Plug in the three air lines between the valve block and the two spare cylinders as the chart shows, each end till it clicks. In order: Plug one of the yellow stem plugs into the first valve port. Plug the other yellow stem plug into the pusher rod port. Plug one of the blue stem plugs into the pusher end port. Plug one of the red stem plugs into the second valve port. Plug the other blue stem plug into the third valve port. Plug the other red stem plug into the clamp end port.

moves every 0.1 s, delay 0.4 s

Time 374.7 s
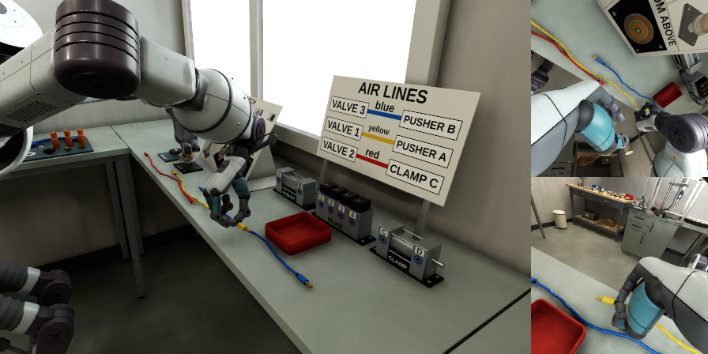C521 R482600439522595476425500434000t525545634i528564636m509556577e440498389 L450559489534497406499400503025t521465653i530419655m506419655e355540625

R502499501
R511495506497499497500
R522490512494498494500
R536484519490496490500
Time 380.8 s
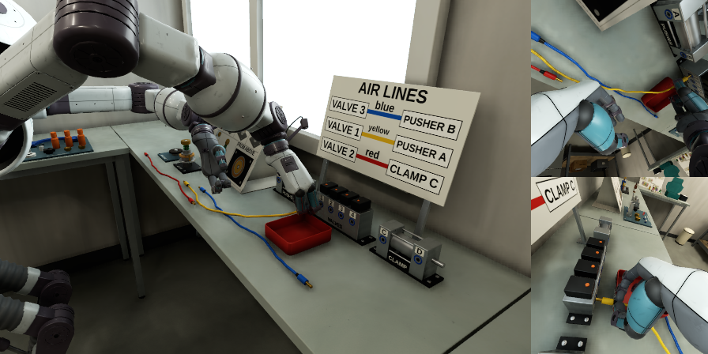C521 R527598455520596521530514406000t527545634i531564637m509556578e439490395 L474576462533497406499400503025t521465653i530419655m506419655e380549600

R510500506t499512494
R511500507t499514493i499487491
R512499508t500515492i500485490
R511500508t500517491i501483488
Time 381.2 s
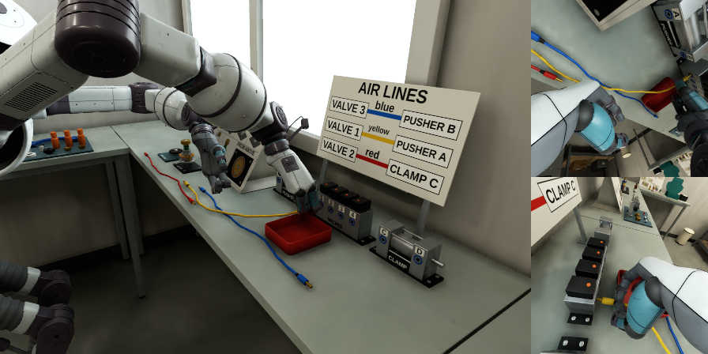C521 R527599455520596521530514406000t527545634i531564637m509556578e440490396 L474576462533497406499400503025t521465653i530419655m506419655e380549600

R509500506t501519489i503481486
Rt502520488i505480485
hold
hold
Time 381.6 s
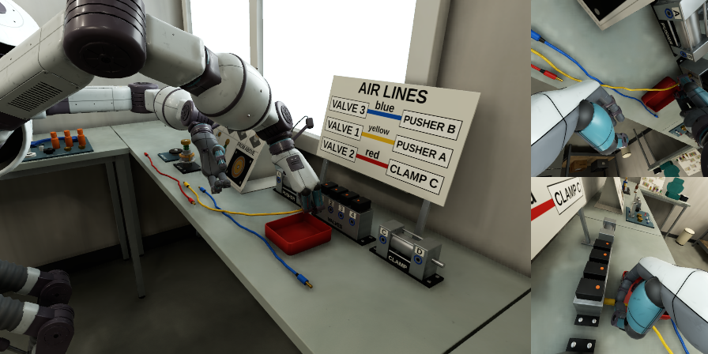C521 R531599457520596520530514406000t526545634i529564636m509556578e441491399 L474576462533497406499400503025t521465653i530419655m506419655e381549600

R506500504t502516491i504484489m500499502 L497492507
R503500503t499501501i500501499m500499506 L491480514
R502500502t498481506i496524505m500498510 L485466522
R501500502t496474507i495531506m500500507 L480458527e480475525
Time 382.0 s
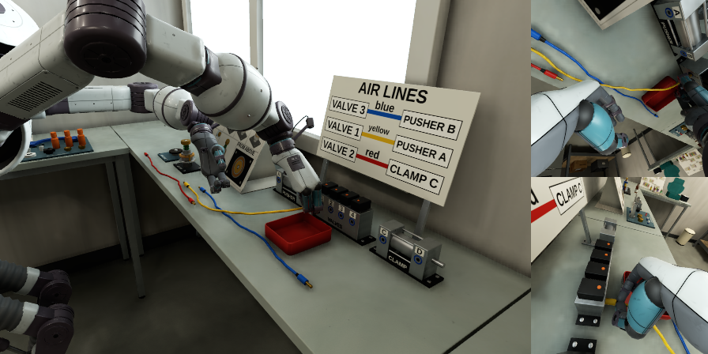C521 R531598457520596521531514406000t525546634i528564636m509556578e441491399 L473576462533497406499400503025t521465653i530419655m506419655e380549600

R499502501t499474505i495531505m499500508 L476452530e476471527
R497499499t500487501i498514501m499500506 L473450530
R494489496t500496500 L473449530
R491479495m500500502e490493486 L474449530
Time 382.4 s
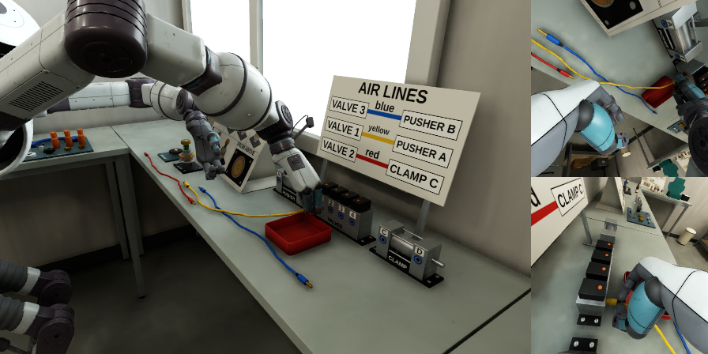C521 R531598458521596521531514406007t523538637i526576639m509554586e441491399 L469565469534497406499400503025t521465653i530419655m506419655e377545605

R486473497500497500500t501500500i500499500e486491480 L474449530
R481473500500492500500t501500500 L474449530
R473480509499484499500e489493486 L474448530e471480519
R466489517499477498500 L474449531e472481518
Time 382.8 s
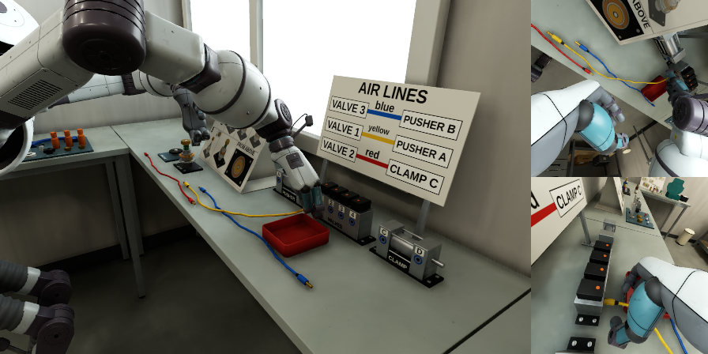C521 R530596457520596521530514406036t522519640i523597642m508554593e440490398 L458545482534497406499400502025t521465653i530419655m506419655e365533617

R463494522499472498500 L474449531e472481515
R462495523500470499500 L475450530
R461496523500469499500 L476451528
R461496523500469498500 L478454527
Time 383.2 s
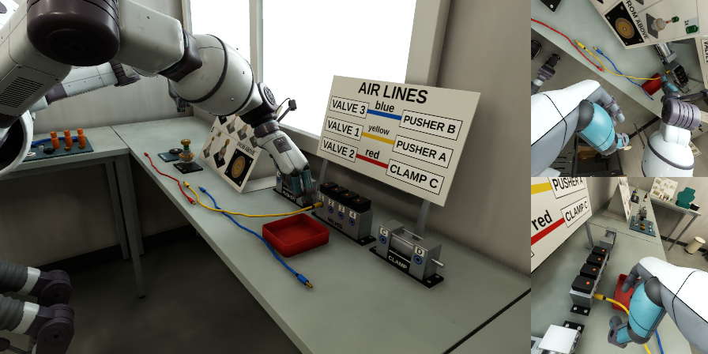C521 R520586458518596522546512412036t523519640i523597642m508554593e434486389 L446523494534497406499400502025t521465653i530419655m506419655e353525625

R461498524500470498500 L482463522
R462498524501470498500 L488475515
R462500524501470499500 L494487507
R462501524501470499500e490519476 L499496502
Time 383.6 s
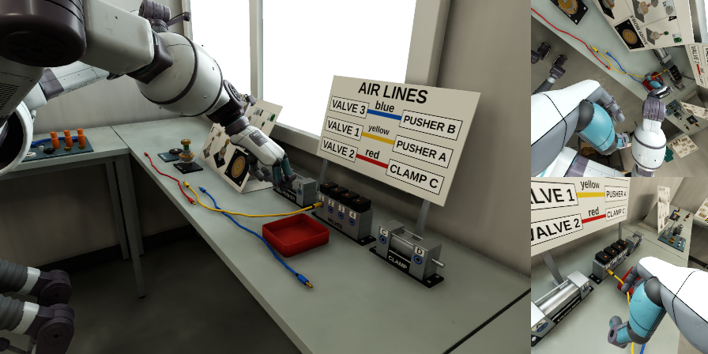C521 R503584468510596528579509440036t523519640i523597642m508554593e427485377 L435502506534497406499400502025t521465653i530419655m506419655e341517631

R462502524502470499500e491519479 Le498498500
R462504524502469499500
R462508525502469499500
R461513525502470499500
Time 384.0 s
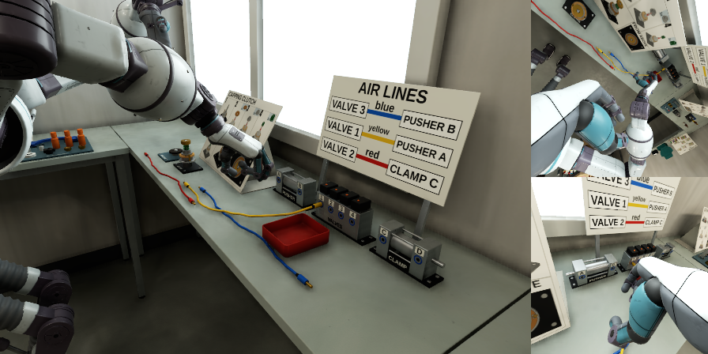C521 R486583478500596529598506479036t523519640i523597642m508554593e422489367 L430493512534498406499400502025t521465653i530419655m506419655e336514633

R462519525502470499500
R462523525503470500500
R463525524503470500500
R465525523503472500500
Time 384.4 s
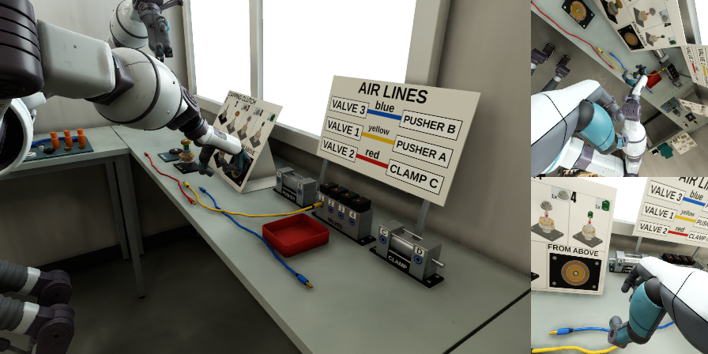C521 R471585487491595529598504518036t523519640i523597642m508554593e419495361 L431493511533497406499400503025t521465653i530419655m506419655e336514633

R472521518502478500500
R481515513502485501500
R491508507501492501500
R498503502
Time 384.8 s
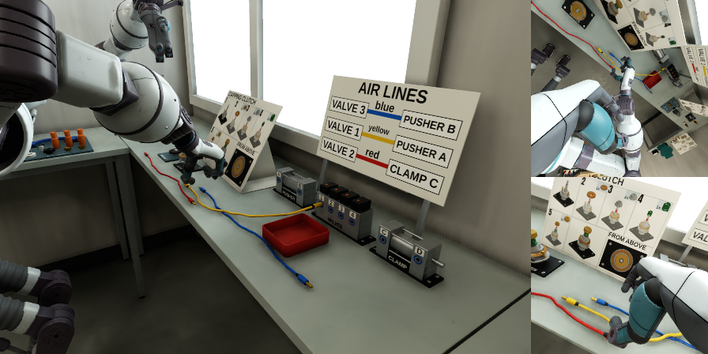C521 R454594497481595524581501558036t523519640i523597642m508554593e423496363 L431493512533497406499400503025t521465653i530419655m506419655e336514633

hold
hold
hold
hold
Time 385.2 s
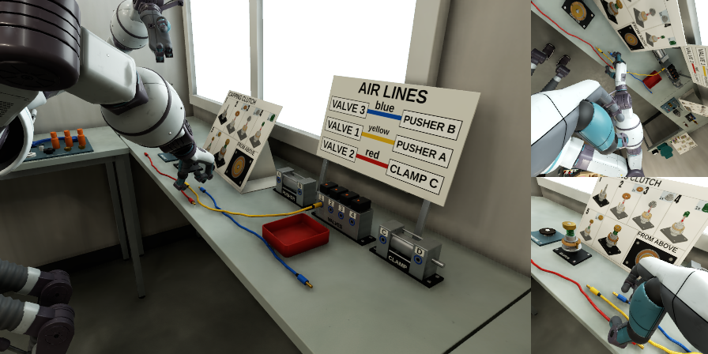C521 R444600502476595521564500576036t523519640i523597642m508554593e427493371 L431493512533497406499400503025t521465653i530419655m506419655e336514633

R499502506500504500500
R498503511500507500500
R499503514500509500500
R499502515500510500500
R499502516500511500500
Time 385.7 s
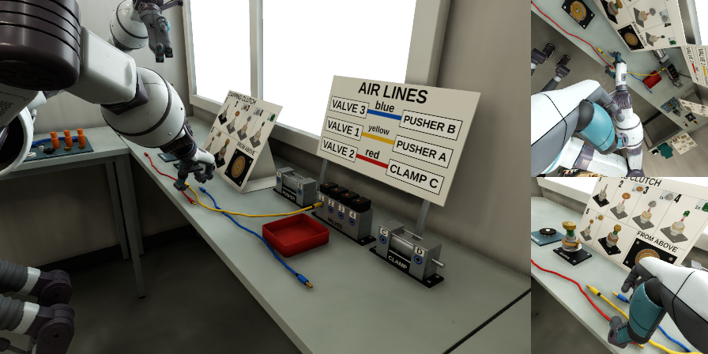C521 R444600502476595521565500576036t523519640i523597642m508554593e427493371 L431493512533497406499400503025t521465653i530419655m506419655e336514633

R498502516500511500500
R498503516501510500500
R498504514501509499500
R499508508500506499500
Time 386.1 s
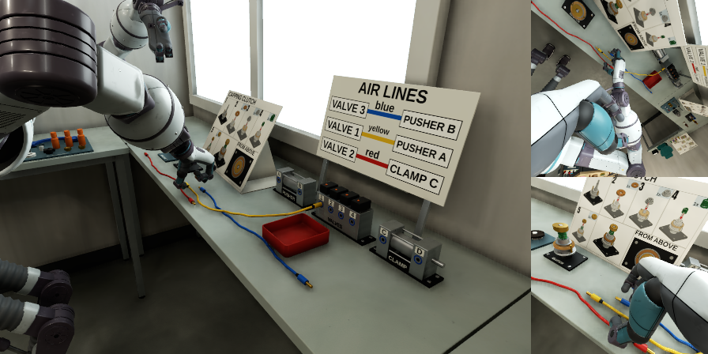C521 R444601507478595524573500568036t523519640i523597642m508554593e432500373 L431493512533497406499400503025t521465653i530419655m506419655e336514633

R500511503
R500512501
R500511500
R500507500
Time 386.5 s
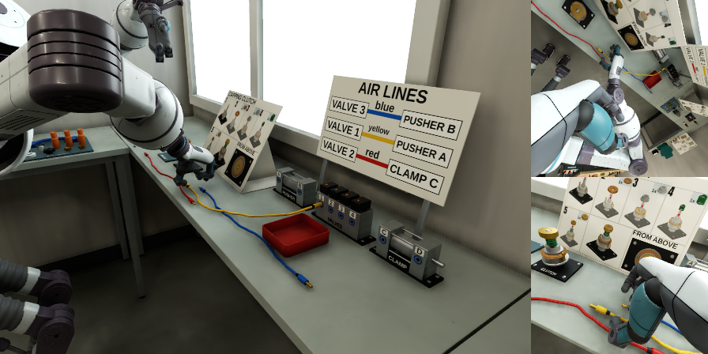C521 R443602514481595527583500556036t523519640i523597642m508554593e437503379 L431493512533497406499400503025t521465653i530419655m506419655e336514633

hold
hold
hold
R501506501t500504494i501497494
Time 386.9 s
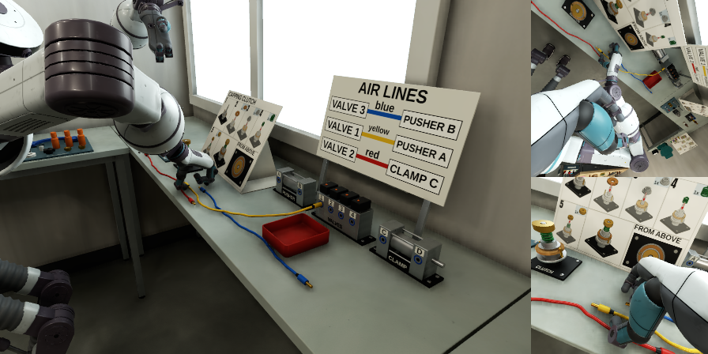C521 R443607515482595527584500555036t523519640i523597642m508554593e440506382 L431493512533497406499400503025t521465653i530419655m506419655e336514633

R502508502t500507494i502493494
R502508503t500510495i502490495
R502506503t499506500i500498500
Rt500506498i501494497m500500498
Rt501512496i502488495m500499496
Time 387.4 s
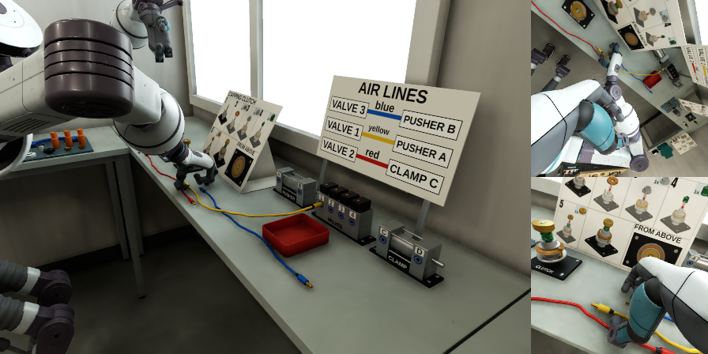C521 R443607515482595527584500555034t524520639i523596640m508554593e440506382 L431493512533497406499400503025t521465653i530419655m506419655e336514633

Rt501519493i503480492
Rt501518494m500500496
Rt500513497i501491498m500500496
Rt498489505i498513506m500500503
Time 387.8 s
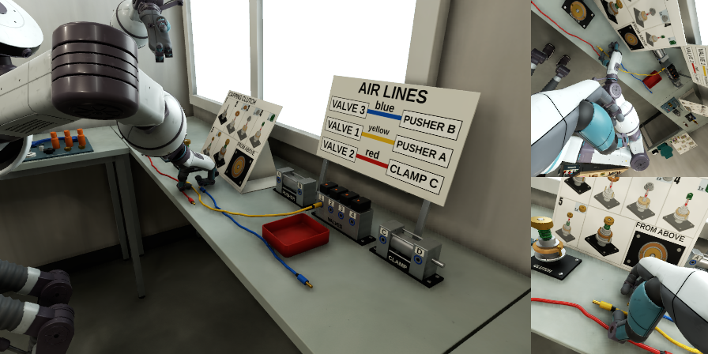C521 R444609516482595527584500555023t524528634i525588635m508554593e441507384 L431493512533497406499400503025t521465653i530419655m506419655e336514633

Rt497483507i497515507m500499504
Rt497480506
Rt497485504m500501503
hold
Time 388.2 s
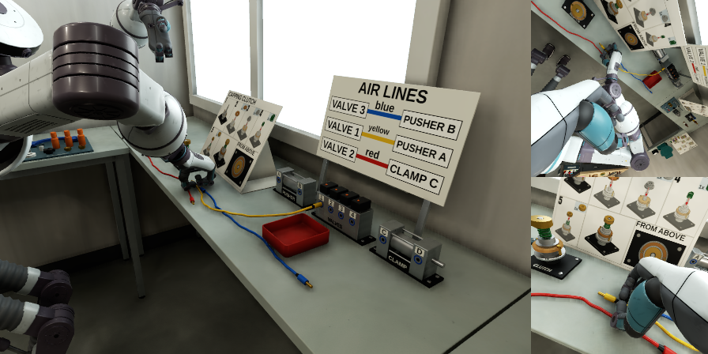C521 R443609516482595527584500555000t526545628i528569628m508554588e441507384 L431493512533497406499400503025t521465653i530419655m506419655e336514633

R500500500500500500500
hold
Rt499498501
R500502499
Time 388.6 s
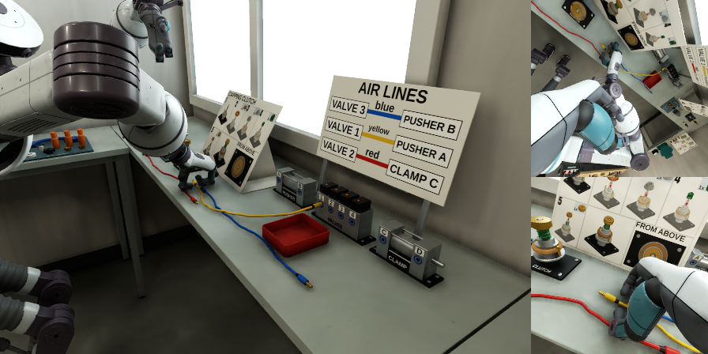C521 R444609516482595527584500555017t524531633i526583635m508553591e441506384 L431493512533497406499400503025t521465653i530419655m506419655e336514633

Rt500501500
Rt500501499
Rt500503499i500497500
R501502500t500506499i500495500
R500502500
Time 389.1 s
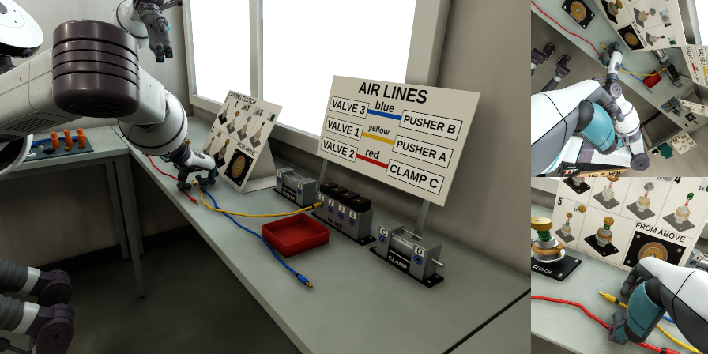C521 R444608516482595527584501555022t524527634i526584635m508554593e441506384 L431493512533497406499400503025t521465653i530419655m506419655e336514633

R500502500t500505500i500495500
R500503500t500504500i500495500
R501503500t500504500
R501504500t500504500i501495500
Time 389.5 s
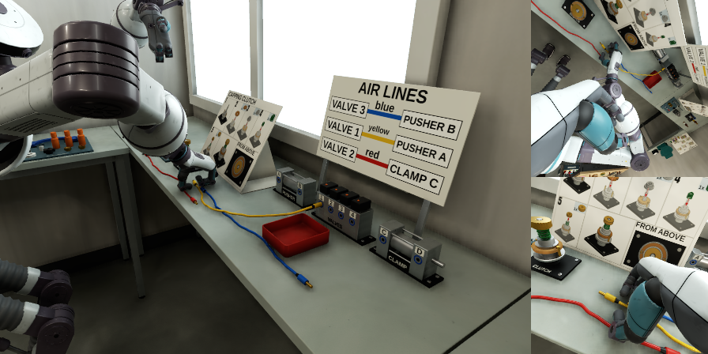C521 R444609516482595527584501555017t524530633i526580635m508554593e441506384 L431493512533497406499400503025t521465653i530419655m506419655e336514633

Rt500504500i501495500
R501505500t500504500
Rt499504501i500495501
Rt499504501i500496500
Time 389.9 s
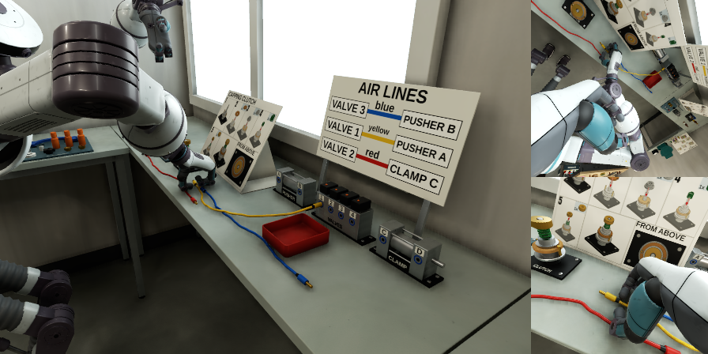C521 R444609516482595527584501555011t524534633i527575635m508554593e441506384 L430493512533497406499400503025t521465653i530419655m506419655e336514633

R501504500t499504501i500496500
Rt499505501i500495500
R501505500
R501502500t499505501i500496500
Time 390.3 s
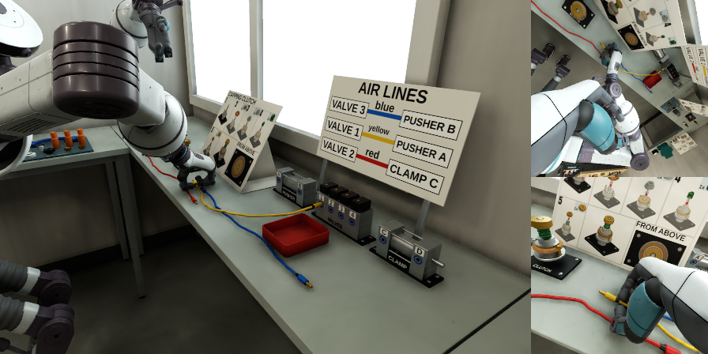C521 R444609516482595527584500555004t525537632i527569635m508554593e441506384 L430493512533497406499400503025t521465653i530419655m506419655e336514633

R501498500i500496499
R501493500t499505500
R501488500t500506499i501497498
R500483500t500502499i501498498
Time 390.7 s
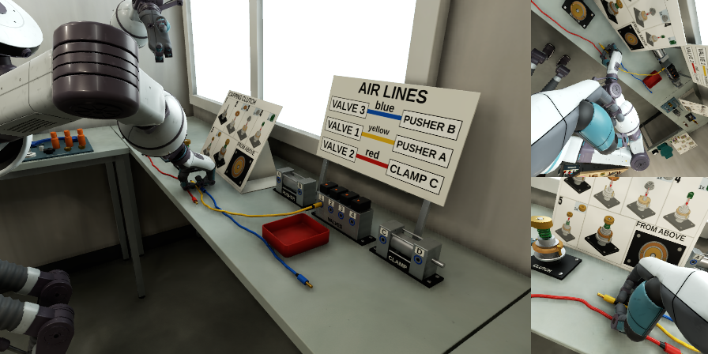C521 R444609516482595527584500555000t525541633i528565636m508554593e441506384 L430493512533497406499400503025t521465653i530419655m506419655e336514633

R499479500t501509495i502491494m500500498
R499483500t502516491i503484489m500499496
R500492500t503520489i504480486
Rm500500496
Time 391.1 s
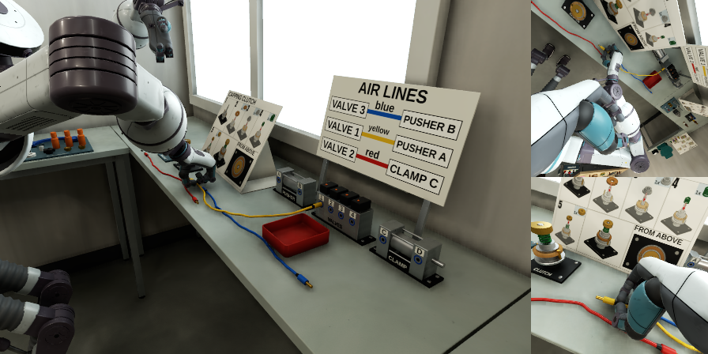C521 R444606516482595527584500554000t524544634i528565636m508554593e440505383 L431493512533497406499400503025t521465653i530419655m506419655e336514633

Rt502520489m500500496
Rm500500496
Rm500500496
Rm500500496
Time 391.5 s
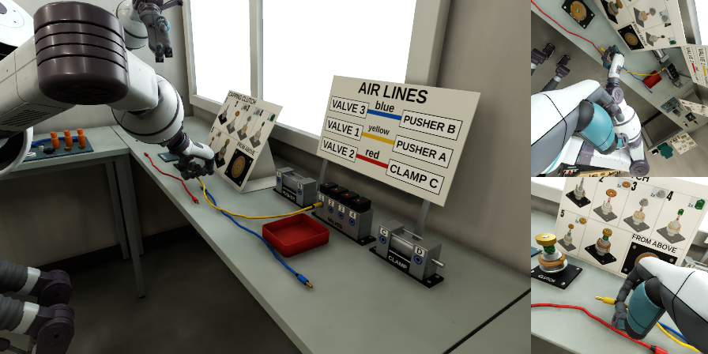C521 R444600516482595527584500555000t525545633i528563635m508553589e438500382 L431493512533497406499400503025t521465653i530419655m506419655e336514633

R500499499m500500496
Rm500500496
Rm500501497
hold
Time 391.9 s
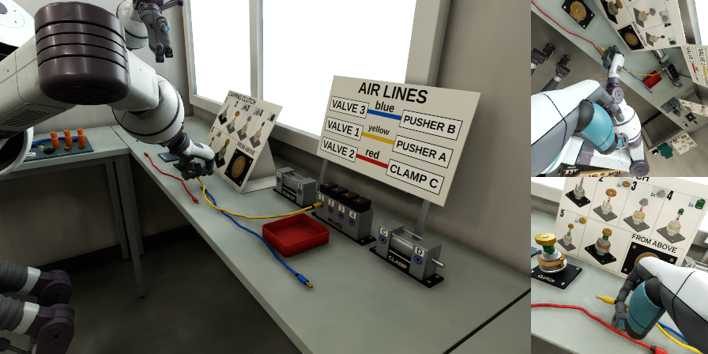C521 R444600516482595527584500555000t525545633i528563635m509554584e438500382 L431493512533497406499400503025t521465653i530419655m506419655e336514633

Rm500502499
R501499500501501501500m500501499
R508495498503505503500
R517490495505511505500
R526483491507517508500
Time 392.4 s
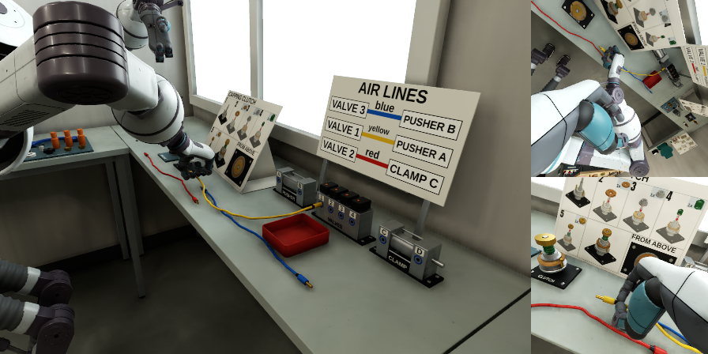C521 R444600516482595527584500555000t525545633i528563635m509555580e437500382 L431493512533497406499400503025t521465653i530419655m506419655e336514633

R531479489510522511500
R533479488510524512500
R532482486509525511500
R529487483507527510500
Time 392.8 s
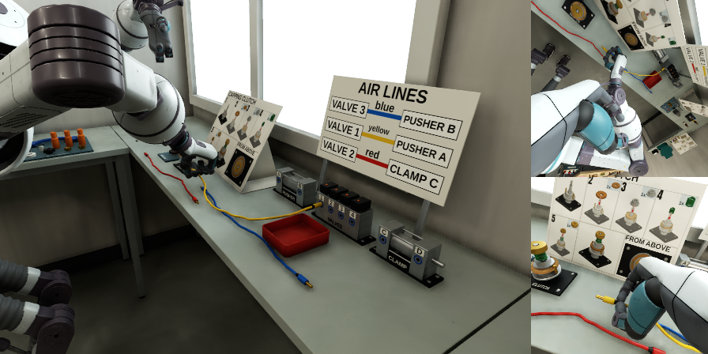C521 R446598516481593530586501550000t525545633i528563635m509556579e436502379 L431493512533497406499400503025t521465653i530419655m506419655e336514633

R525491480506528510500
R521495478504528510500
R519498477502528510500e497504493
R519502477502528509500
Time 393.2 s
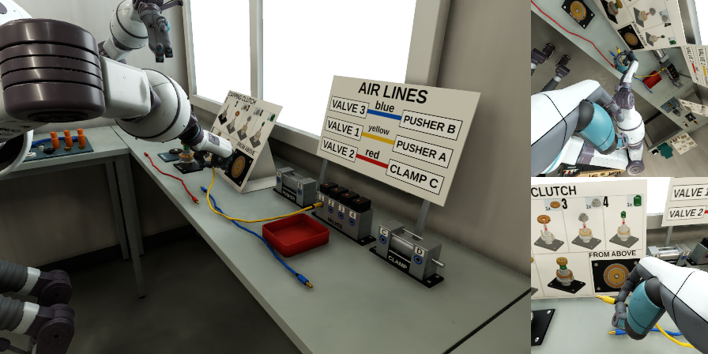C521 R459590512479585548597512522000t525545633i528563635m509556579e432506370 L431493511533497406499400503025t521465653i530419655m506419655e336514633

R521505478503528509500
R525506481504528508500
R528508483504528508500
R528510486504527507500
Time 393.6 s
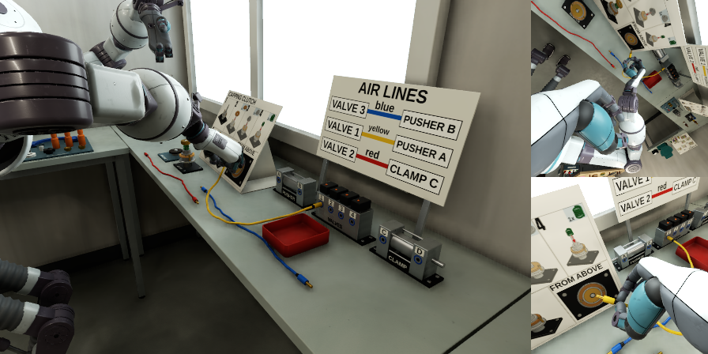C521 R470586504489578562595527484000t525545633i528563635m509556579e430509365 L431493512533497406499400503025t521465653i530419655m506419655e336514633

R527512489504523508500
R522513493501516510500
R516513498498509512500t502520489e512495519
R510513502496504513500
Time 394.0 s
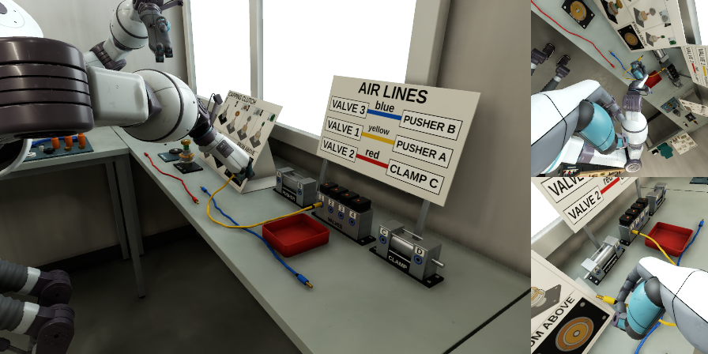C521 R482588495507573568573543446000t525545633i528563635m509556579e430510366 L431493512533497406499400503025t521465653i530419655m506419655e336514633

R507513503495501513500
R505511503495500513500
R504509503497500511500
R502506502498500506500
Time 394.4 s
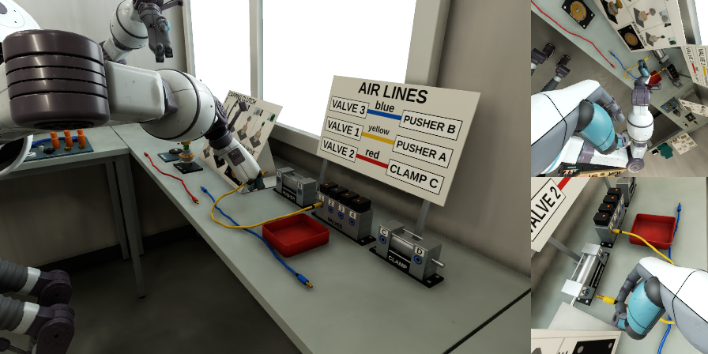C521 R492593492514573567550553432000t525545633i528563635m509556579e434508372 L431493512533497406499400503025t521465653i530419655m506419655e336514633

hold
hold
hold
hold
